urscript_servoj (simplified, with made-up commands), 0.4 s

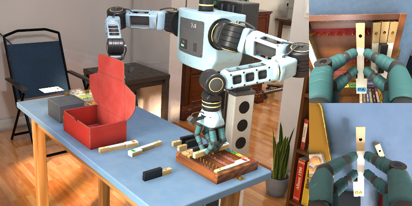R joints 93 41 -107 115 -95 75 151, 403 -119 70, 0 0 -100, -23 97 0, 7, tips 19 -11 130, 19 12 131, -19 12 131, -19 -11 131. L joints 105 112 -119 122 -102 83 -67, 288 458 57, -4 -1 -100, 17 -99 0, 7, tips 19 11 130, 19 -12 130, -19 -11 130, -19 12 130. Torso joints 681. Base. Camera 975 1488 595, -41 -86 -31, -91 42 3
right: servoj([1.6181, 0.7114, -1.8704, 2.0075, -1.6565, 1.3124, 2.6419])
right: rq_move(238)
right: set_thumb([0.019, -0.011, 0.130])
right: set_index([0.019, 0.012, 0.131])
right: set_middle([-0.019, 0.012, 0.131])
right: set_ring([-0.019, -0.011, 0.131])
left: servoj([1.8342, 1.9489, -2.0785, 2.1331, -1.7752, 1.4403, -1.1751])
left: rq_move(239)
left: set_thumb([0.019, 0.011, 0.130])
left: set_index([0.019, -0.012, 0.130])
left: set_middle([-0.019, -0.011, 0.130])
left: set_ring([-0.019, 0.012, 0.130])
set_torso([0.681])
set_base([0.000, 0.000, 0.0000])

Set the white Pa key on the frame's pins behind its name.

right: servoj([1.6195, 0.7119, -1.8694, 2.0082, -1.6549, 1.3138, 2.6417])
right: rq_move(255)
right: set_thumb([0.019, 0.000, 0.125])
right: set_index([0.019, -0.006, 0.122])
right: set_middle([-0.019, -0.006, 0.122])
right: set_ring([-0.019, 0.006, 0.122])
left: servoj([1.8450, 1.9782, -2.1277, 2.1505, -1.8311, 1.3829, -1.1462])
left: rq_move(225)
left: set_thumb([0.019, 0.015, 0.130])
left: set_index([0.019, -0.015, 0.130])
left: set_middle([-0.019, -0.014, 0.131])
left: set_ring([-0.019, 0.015, 0.131])
set_base([0.000, 0.000, 0.0001])
